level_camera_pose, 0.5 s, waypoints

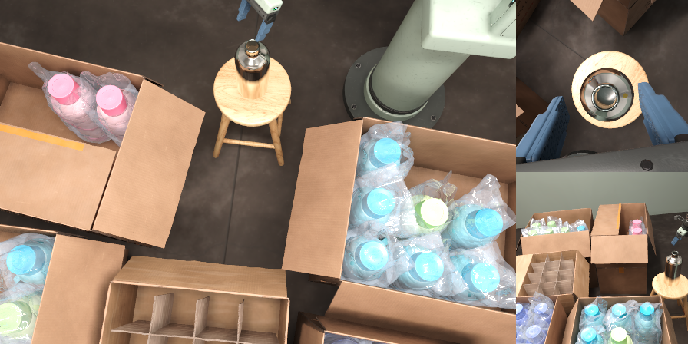R -8 1098 696, -31 92 -25, -62 0 78, 74. Camera 1955, 1 97 24, 100 -1 0
R498774424469592475438500578074

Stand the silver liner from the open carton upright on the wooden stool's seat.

done
